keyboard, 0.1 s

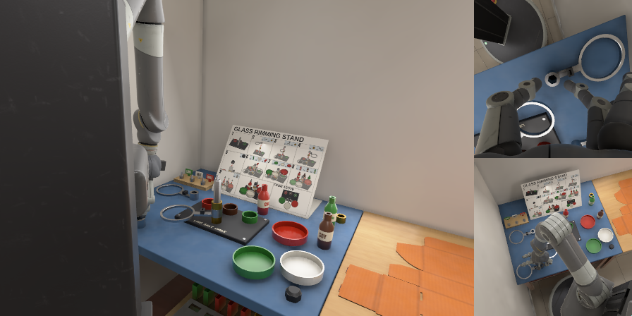R -288 429 848, -14 98 -10, -58 0 81, 42, tips 0 -34 176, 30 124 157, 0 32 178, -30 124 157. Base. Camera 499, 1 29 96, 100 -5 0

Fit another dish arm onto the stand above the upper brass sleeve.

> f9 s1
